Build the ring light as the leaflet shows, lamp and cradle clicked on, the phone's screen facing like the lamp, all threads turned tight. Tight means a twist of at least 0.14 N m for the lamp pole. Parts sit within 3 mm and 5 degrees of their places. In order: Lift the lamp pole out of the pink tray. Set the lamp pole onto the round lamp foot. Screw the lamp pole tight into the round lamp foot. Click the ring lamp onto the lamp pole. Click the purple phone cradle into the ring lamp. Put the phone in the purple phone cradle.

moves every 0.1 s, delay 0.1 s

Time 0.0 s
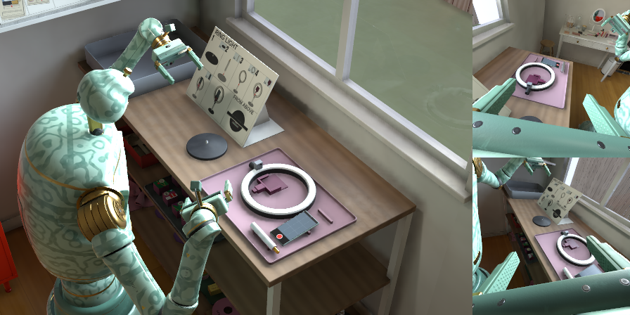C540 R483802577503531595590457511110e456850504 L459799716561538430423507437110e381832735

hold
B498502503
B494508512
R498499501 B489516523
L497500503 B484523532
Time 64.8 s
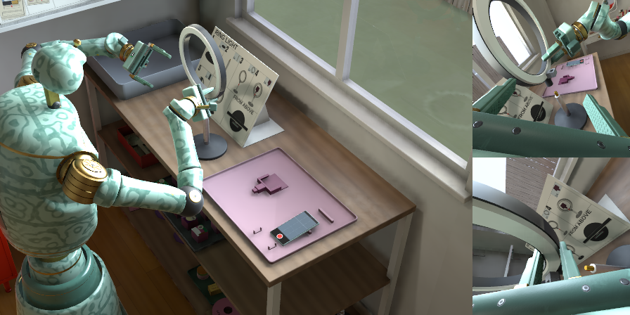C540 R483816709549527583531583454025e465834600 L434809738580513442448563443110e318808762

R503516497
R502514497499501500500
R501509497
R500504499
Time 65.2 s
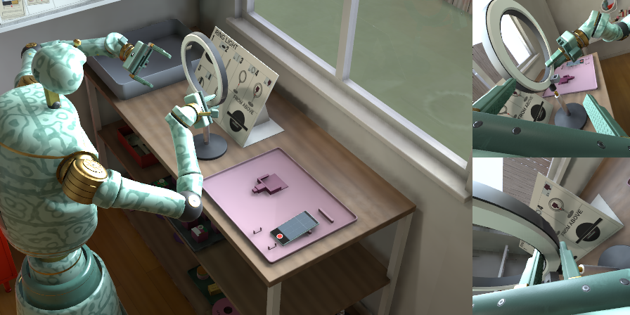C540 R484823708550529582531582452025e464837598 L434809738580513442448563443110e318808762

hold
hold
R499499499
hold
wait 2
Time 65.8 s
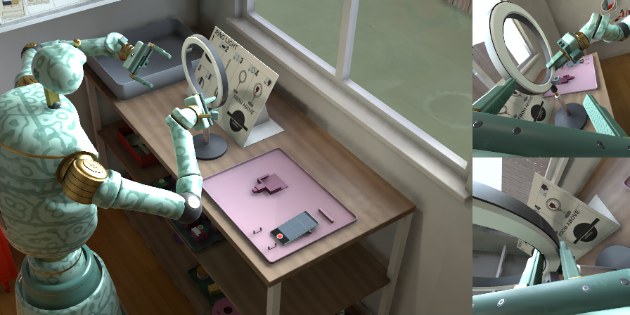C540 R484825708550529582531582452025e464838597 L434809738580513442448563443110e318808762

R499499500
R499501500
R499503500
R500504499
R500505499
hold
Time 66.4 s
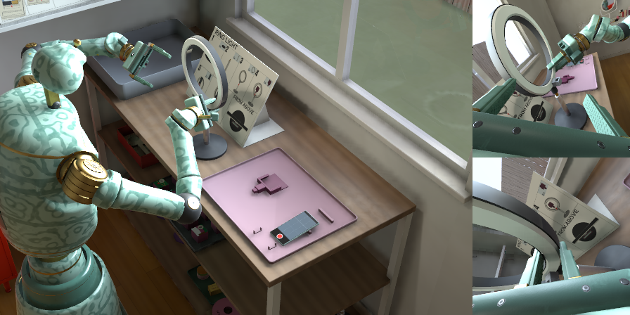C540 R484826708550529582531582452025e463839597 L434809738580513442448563443110e318808762

hold
hold
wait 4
R499502499
R499506499
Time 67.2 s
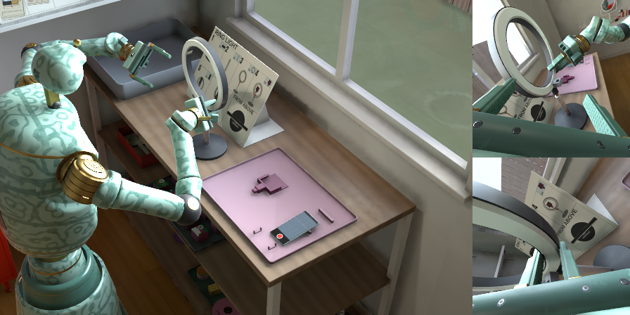C540 R484827708550529582531582452025e463839597 L434809738580513442448563443110e318808762

R499508500
R500508500
R500508499
R500509499
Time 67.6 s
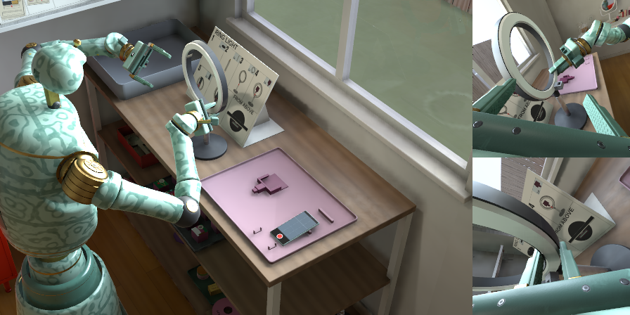C540 R484831708550529582531582452025e462841596 L434809738580513442448563443110e318808762

R500511500
R499512501
hold
hold
R499510500
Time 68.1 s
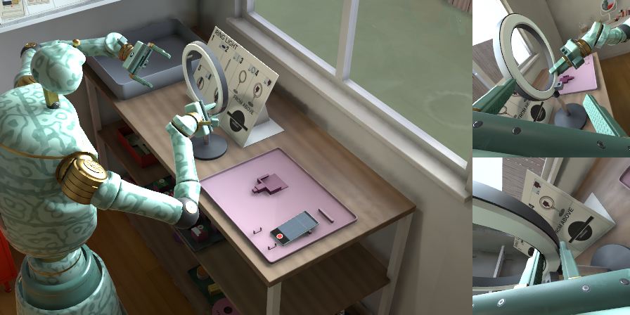C540 R484831708550528582531583453025e462841596 L434809738580513442448564443110e318808762

R499507500
R499503500
R499499500499499500500
R499496500
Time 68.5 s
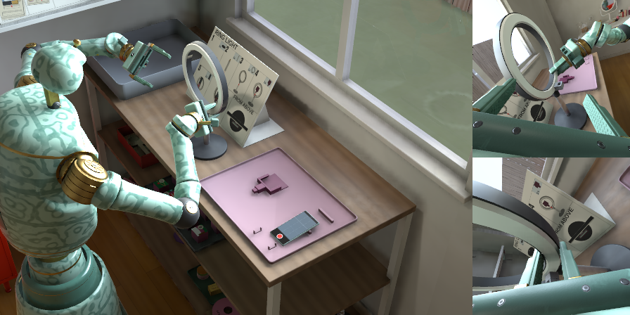C540 R484831708550528582531582453025e462841596 L434809738580513442448563443110e318809762

R499495500
R499494499
hold
hold
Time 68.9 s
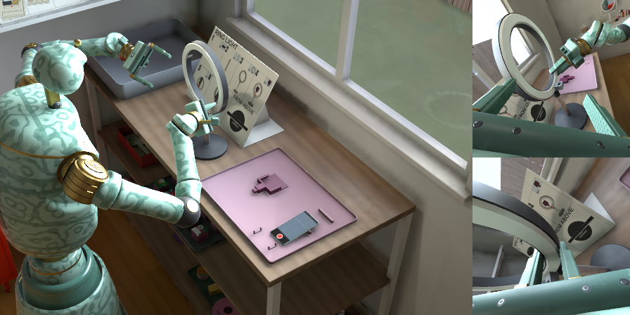C540 R485831708550529582532582452025e462841596 L434809739580513442448563442110e318809762

hold
R499497498
R499499498500500500527
hold
hold
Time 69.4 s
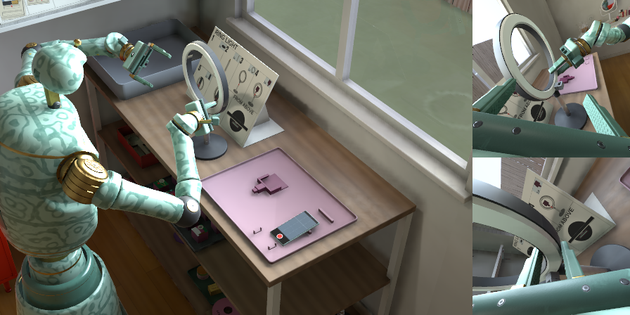C540 R485830708550529582532582452046e462840596 L434809738580513442448563443110e318808762

hold
hold
hold
hold
hold
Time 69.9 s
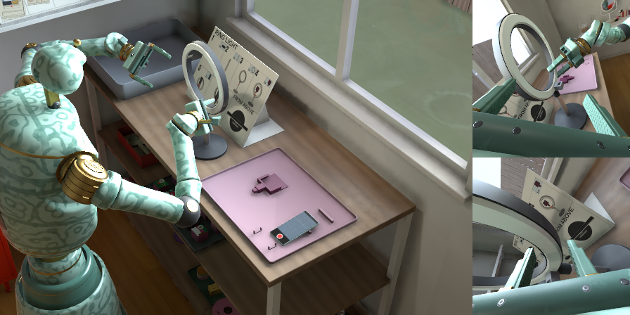C540 R484831708549529582532582452052e463840596 L434809738580513442448563443110e318808762

hold
R499501500
hold
R500500500
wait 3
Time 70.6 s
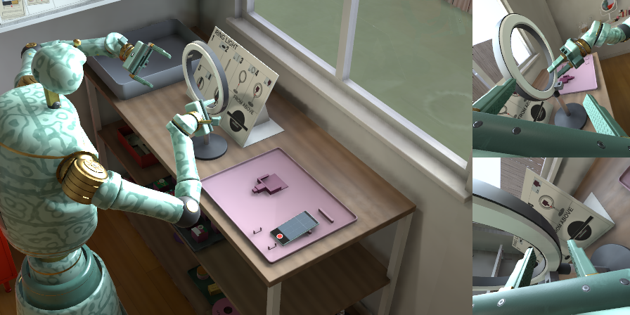C540 R484831708549529582532582452052e462840596 L434809738580513442448563443110e318808762

R494496490
R488493479
R483491468499500500500
R483492462497499500500
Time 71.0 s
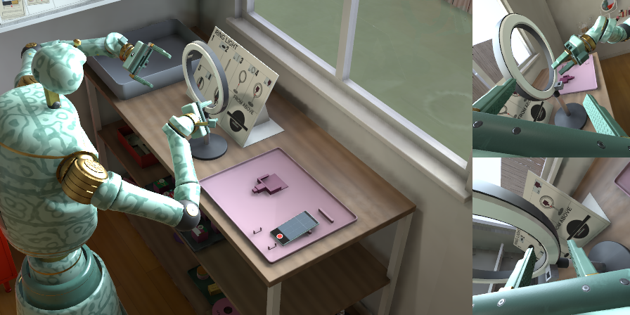C540 R481829702549529582532582452052e463841593 L434809738580513442448563443110e318808762

R495502466492498499500e506494472
R508512473486497499540e509486476
R516517479484496499540e510481479
R520519482483495499540e510480483
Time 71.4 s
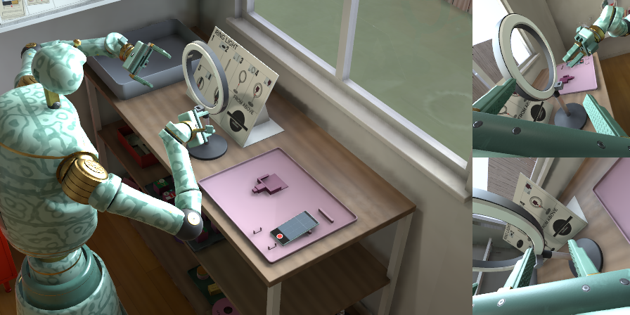C540 R482832687547543577535571439085e466836579 L434809738580513442448563443110e318808762

R522519483483495499518
R523519484484496499500
R523520485484496499500
R524520486483496499500
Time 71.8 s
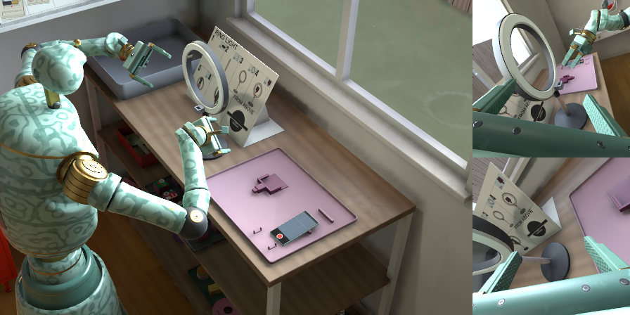C540 R492841680542561567541554426103e470829574 L434809738580513442448563443110e318809762

R526519486483496498500
R527519486484496498500
R527520486484497499500
R528520487484497499500
